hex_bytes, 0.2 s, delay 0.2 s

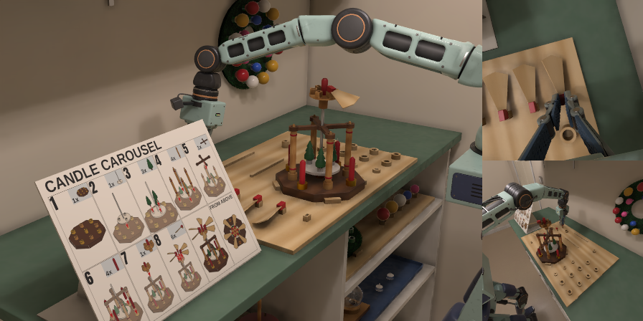R -123 587 1510, -17 97 -16, -81 -5 59, 11. Base. Camera 649, 0 35 94, 100 0 0

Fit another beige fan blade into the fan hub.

7B176E6397A98089C4FFF800800800
